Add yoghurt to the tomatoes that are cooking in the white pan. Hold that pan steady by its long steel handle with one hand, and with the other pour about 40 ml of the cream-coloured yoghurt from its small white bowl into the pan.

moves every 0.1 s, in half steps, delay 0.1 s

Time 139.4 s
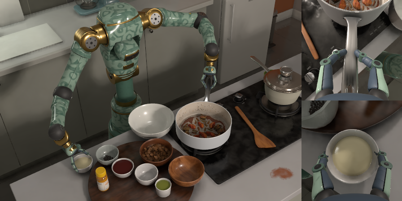C539 R414802525552582476457500409080t500454597i500544597e387766599 L554775611487582444403500523012t500510595i500487596e552734698

hold
hold
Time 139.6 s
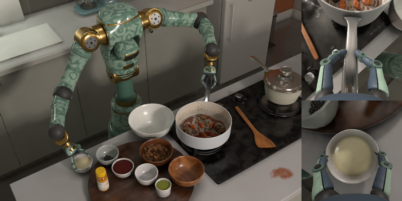C539 R414802525552582476457500409080t500454597i500545597e387766599 L554775611487582444403500523012t500510595i500487596e552734698

hold
hold
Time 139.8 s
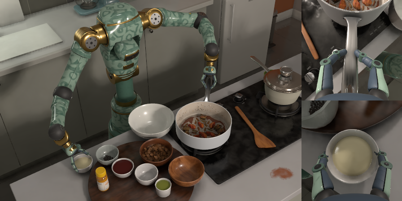C539 R414802525552582476457500409080t500454597i500545597e387766599 L554775611487582444403500523012t500510595i500487596e552734698

hold
hold
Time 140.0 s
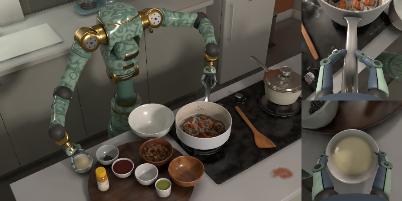C539 R414802525552582476457500409080t500454597i500545597e387766599 L554775611487582444403500523012t500510595i500487596e552734698

hold
hold
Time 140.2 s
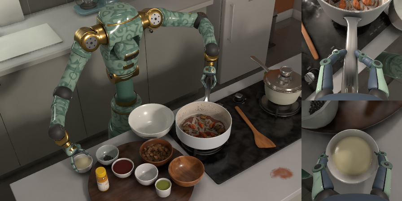C539 R414802525552582476457500409080t500454597i500545597e387766599 L554775611487582444403500523012t500510595i500487596e552734698

hold
hold
